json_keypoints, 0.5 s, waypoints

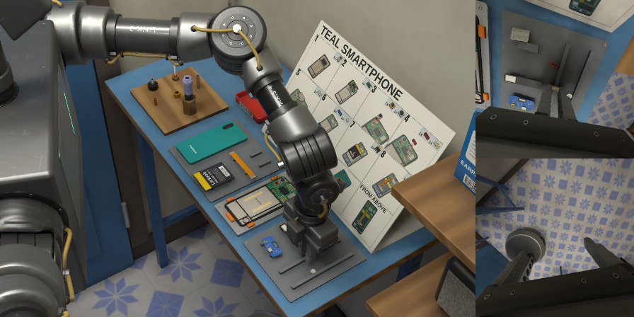R 372 -516 1058, 0 0 -100, 0 -100 0, 110. L 534 -31 844, 0 0 -100, 39 -92 0, 13. Base. Camera 260 -795 1939, 12 69 -72, 98 -19 -1
{"right": {"points": [372.4, -515.9, 1177.8, 372.4, -450.9, 1057.8, 372.4, -580.9, 1057.8]}, "left": {"points": [533.8, -31.2, 964.0, 540.7, -46.6, 844.1, 527.8, -16.3, 844.0]}, "base": [0.0, 0.0, 0.000]}

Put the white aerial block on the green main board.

{"right": {"points": [372.4, -515.6, 1177.9, 372.4, -450.6, 1057.9, 372.4, -580.6, 1057.9]}, "left": {"points": [531.8, -12.9, 984.3, 536.3, -22.3, 864.4, 528.5, -3.9, 864.3]}}
